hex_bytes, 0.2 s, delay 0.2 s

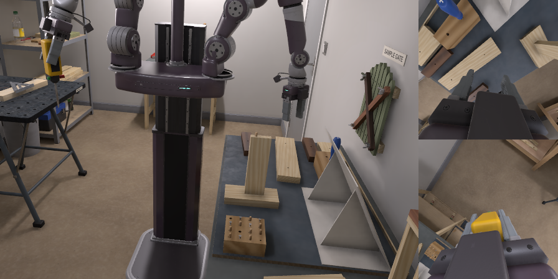R -484 248 1112, -29 92 -25, -66 0 75, 46. L 351 460 1301, 3 100 -4, -83 0 -55, 64. Base. Camera 1572, 2 41 91, 100 -6 0

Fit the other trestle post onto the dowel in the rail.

8008008008008008009D37715879288197F79C50E5800800800
